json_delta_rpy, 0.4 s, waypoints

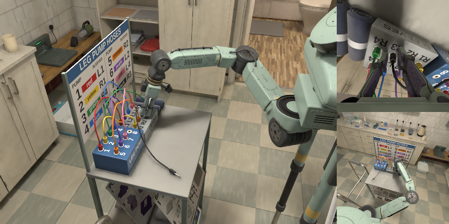R 793 -124 91, 29 8 -96, -34 94 -3, 22. Camera 479 859 858, 17 -78 -60, -98 -20 -1

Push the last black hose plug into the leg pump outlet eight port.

{"arm": {"position": {"x": -42.3, "y": 0.1, "z": 35.6}, "rotation": {"roll": 2.5, "pitch": 7.2, "yaw": -4.3}}}
